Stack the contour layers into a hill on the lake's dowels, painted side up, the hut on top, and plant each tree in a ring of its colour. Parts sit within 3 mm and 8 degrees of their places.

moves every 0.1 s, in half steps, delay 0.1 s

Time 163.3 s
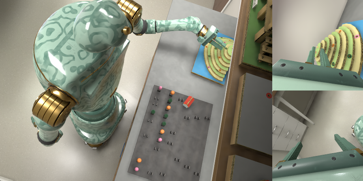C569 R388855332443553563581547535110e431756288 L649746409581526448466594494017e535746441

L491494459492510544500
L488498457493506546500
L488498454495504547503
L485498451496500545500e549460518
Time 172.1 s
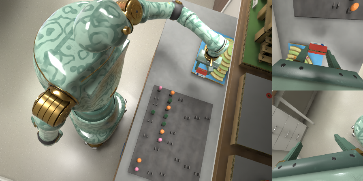C569 R388855333443553563581547535110e431756288 L619751382503600494416505554057e575710442

L505490542513522504500
L502492527509514502500
hold
hold
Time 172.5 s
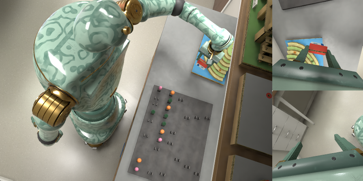C569 R388855333443553563581547535110e431756288 L620749388500600500423500563057e575708443

hold
B499501499
B498504496
B495508492
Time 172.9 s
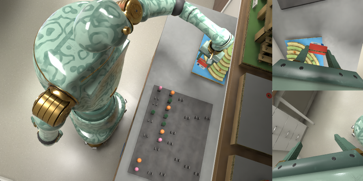C569 R388856333443553563581547535110e430756289 L620749388500600501423500564057e575708443

B492512488
B490516484
B487520480
B485524476
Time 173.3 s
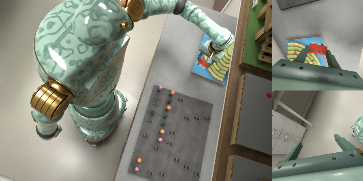C569 R386856345446553565583547531110e427756298 L621749389500600501426500567057e578708446

B483527473
B481531469
B479534467
B478537464
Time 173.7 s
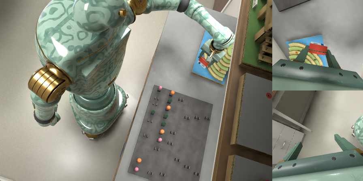C569 R385856370453553571586547522110e422756317 L623749391500600501433500574057e585708451

B477538462
B476539460
B475541459
B475542459
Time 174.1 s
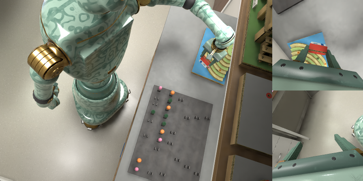C569 R386856396460553575587547514110e417756342 L625749392500600501441500580057e595708456

B474543458
B474543457
B475542458
B475541459
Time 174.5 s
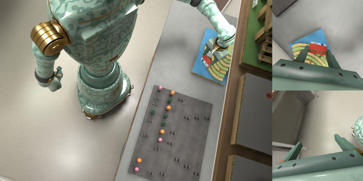C569 R392856426470553579588547503110e415756369 L628749394500600500451500587057e606708461

B476540461
B477538462
B478536465
B479533467
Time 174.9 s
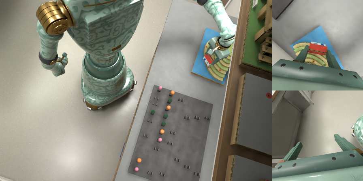C569 R400855453479553582588547493110e417756394 L631749394500600500461500592057e617708464

B481530470
B484527473
B486524476
B488519481
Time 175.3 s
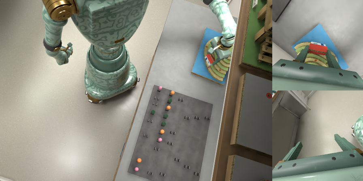C569 R408855474486553584587547485110e420756411 L633749395500600500469500595057e624708465

B490515485
B493511489
B495507492
hold
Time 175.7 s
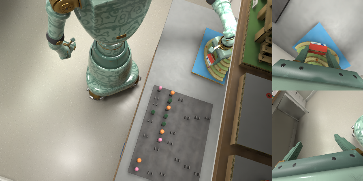C569 R411855480488553584587547483110e421756419 L634749395500600500472500596057e628708466

hold
hold
hold
hold
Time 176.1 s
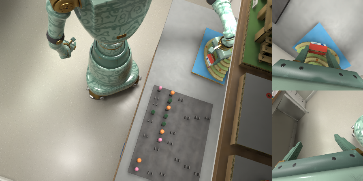C569 R411855481488553584587547483110e421756419 L634749395500600500472500596057e628708466

hold
hold
L506500503498502496500
L513500507495506493500
L523498510494516486500
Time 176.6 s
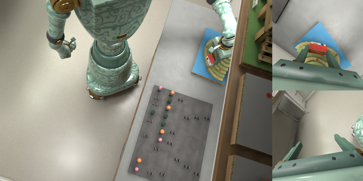C569 R411855481488553584587547483110e421756419 L635749396503600499474502597057e628708467

L532494513492524482500
L539484511491536483500
L543472510491544486500
L543464510494548495500
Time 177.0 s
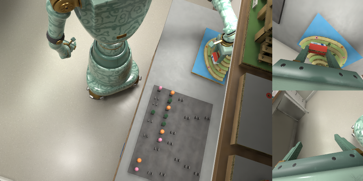C569 R411855481488553584587547483110e421756419 L643746398512599491498509600057e628708473

L540460515499548501500
L541460527505542507500
L540464539509534508500
L542474549513526509500
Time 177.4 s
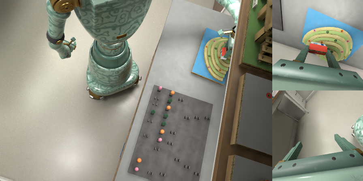C569 R411855481488553584587547483110e421756419 L651738403505599490528508596057e629703475

L542484552516518506500
L530492541513510504500
L519496526510506501500
L508500512
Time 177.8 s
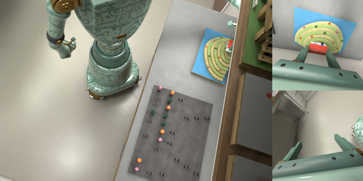C569 R411855481488553584587547483110e421756419 L658736411500600499537501593057e630700476

L502500504
hold
hold
L500500500
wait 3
L510500498
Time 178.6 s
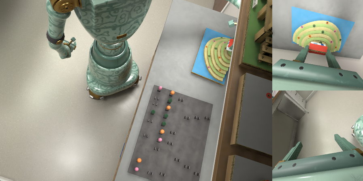C569 R411855481488553584587547483110e421756419 L658736412500600500537500593057e630699476

L521500498500500494500
L531502496500498489500
L534506496499498486500e495518490
L524510498498498490500e495520493
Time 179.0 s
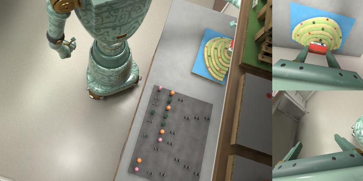C569 R411855481488553584587547483110e421756419 L664737411507600500536498593057e630701474

L513514498
L504512498500500497500
L500512500
L499512501
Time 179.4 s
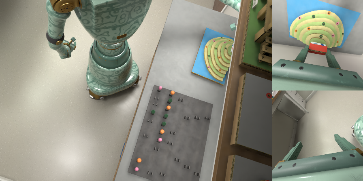C569 R411855481488553584587547483110e421756419 L665740411509600500536497593057e629704474

L500514500
L500512500
L500510500
L500506500
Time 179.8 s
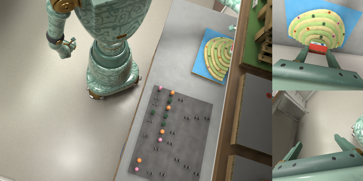C569 R411855481488553584587547483110e421756419 L665742411509600499536497593057e629705474

hold
hold
hold
L500498500500500500511
hold
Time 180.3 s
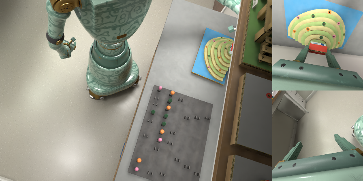C569 R411855481488553584587547483110e421756419 L666743411509600500536497593068e629705474

hold
hold
L497496500
L496486502
L493474502497500500500
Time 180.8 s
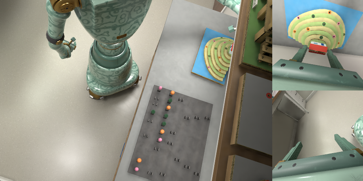C569 R411855481488553584587547483110e421756419 L665742411509600499536497593068e629705474

L490462502497498500500
L481460496494494500500
L467466483489488503500
L450480465485482508495
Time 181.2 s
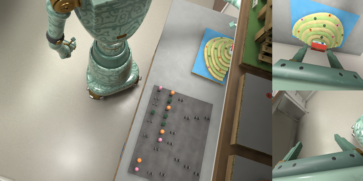C569 R411855481488553584587547483110e421756419 L660734409508599493530504595068e630701476

L434494447483478512500
L419510431485474516486
L409524419487470520500e493534455
L407536412488468522490
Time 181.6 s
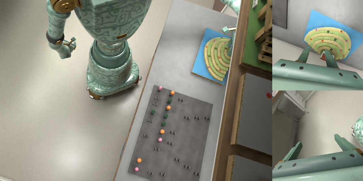C569 R411855481488553584587547483110e421756419 L645736396501599485513515598049e629704471

L404542409491468522500
L404540409494468521500
L402538409495468520500
L400536411495468520500e467544429
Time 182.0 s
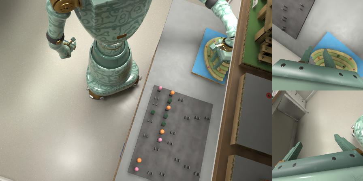C569 R411855481488553584587547483110e421756419 L625745377491597479487519597039e625712457

L400534413495468520500
L397532414495468520500
L396530415496468519500
L395526416496468519500
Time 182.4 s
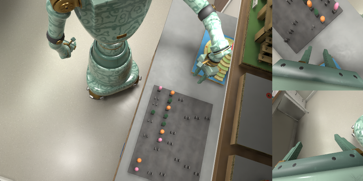C569 R411855481488553584587547483110e421756419 L603752359483595474462518591039e617720442

L393522418498468520500e443532431
L391516421498468520500e438530435
L387510422497466521500e435522435
L390502428498468520500e437514442
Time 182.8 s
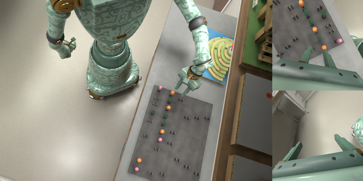C569 R411856480488553584587547483110e421756419 L580756342477592468440512579039e604725428

L394498435498472520500
L409500446499476518500
L428504458501478514500
L448510468502482510500
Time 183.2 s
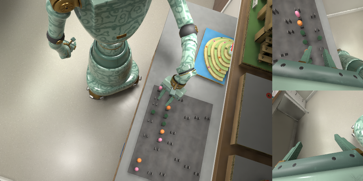C569 R411855481488553584587547483110e421756420 L560756330472589464425503566039e592727418

L468510479502488507500
L485506489500494506500
L494502497
hold
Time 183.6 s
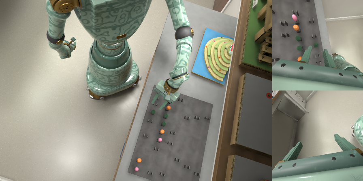C569 R411855481488553584587547483110e421756420 L556758327471588463421500562039e589727416

hold
hold
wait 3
L500504497
L501512493
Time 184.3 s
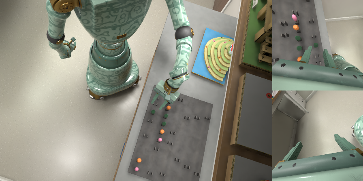C569 R411855481488553584587547483110e421756420 L556758327471588463421500562039e589727416

L498524487
L496532483501500499493
L494538483
L494536486500498500497
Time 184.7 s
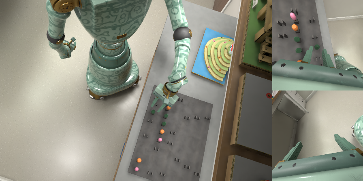C569 R411856481488553584587547483110e421756420 L555764324471589463421500562032e585727414

L494530492
L497518494
L500508497
L499502499
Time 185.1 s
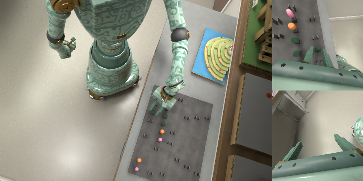C569 R411855481488553584587547483110e421756420 L554769323471588463421500561029e583728413

hold
L499498501500500500488
hold
hold
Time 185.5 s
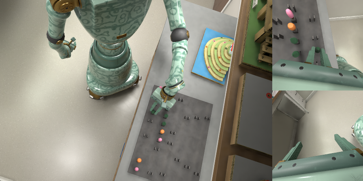C569 R411855481488553584587547483110e421756420 L554769323471588463421500561019e583728413

L500500500
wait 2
L500488500
L500476500
L501460501499498499500
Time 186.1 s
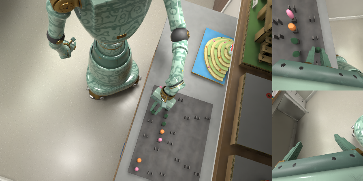C569 R411855481488553584587547483110e421756420 L554766323471588463421500561019e584728413

L503452506497496500500
L516450509494486500500
L533456517490476502500
L555460529487464502500
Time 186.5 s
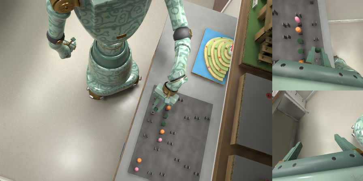C569 R411856481488553584587547483110e421756420 L557757324475587456415503553019e589728416

L572462542486456503500
L587462553486452503500e547528570
L597466563487448505500
L600474571490448505500
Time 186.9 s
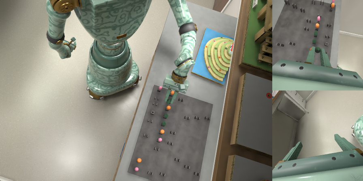C569 R411856481488553584587547483110e421756419 L575749334491581442402504521019e599733430

L604480579493448505500
L608484586496448504500
L611488592499446504500
L610492596502448504500e534496584
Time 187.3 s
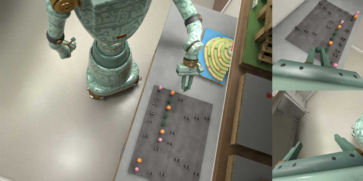C569 R411855481488553584587547483110e421756419 L600745354514578440402501478019e608734448

L607492599503450506500e532492584
L605492602503450506500
L602492605505452507500
L600492606505454507500
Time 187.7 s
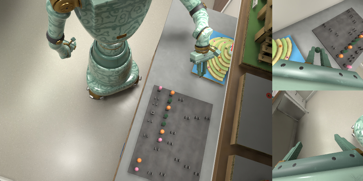C569 R411855481488553584587547483110e421756419 L619743373529580447414498449019e615730466

L599490608506454508500e528458588
L598490609507454510500e522452583
L596490611509454508500e519446577
L591492605512456508500e517444567
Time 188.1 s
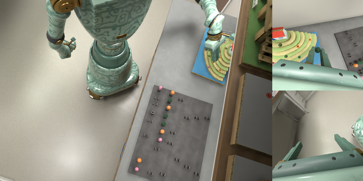C569 R411855481488553584587547483110e421756420 L639741395540583462435496424019e620720484

L585494597512460508500e512450558
L570496581510466507500e506462544
L555498564507472507500
L540498545504480504500
